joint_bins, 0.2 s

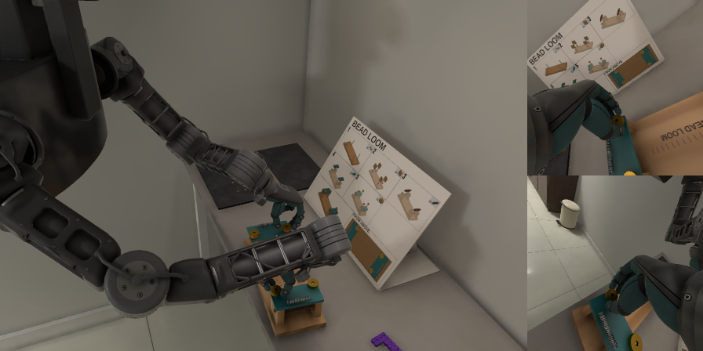R joints 58 18 -59 60 88 -105 -111, 525 -107 99, 0 0 -100, -86 51 0, 23, tips 15 28 124, 24 66 125, 6 66 125, -10 40 66. L joints 28 17 -45 105 -4 -102 70, 527 110 99, 0 1 -100, -87 -49 0, 21, tips 15 -28 125, 24 -64 126, 6 -64 126, -10 -40 66. Torso joints 412. Base. Camera 586 -791 866, -11 82 -56, 99 14 0

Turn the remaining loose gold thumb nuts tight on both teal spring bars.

128 128 128 128 128 128 129 43 128 128 128 128 127 128 128 126 128 128 128 128 128 129 128 128 129 129 127 15 128 127 127 128 129 128 128 128 127 128 128 128 128 128 128 128
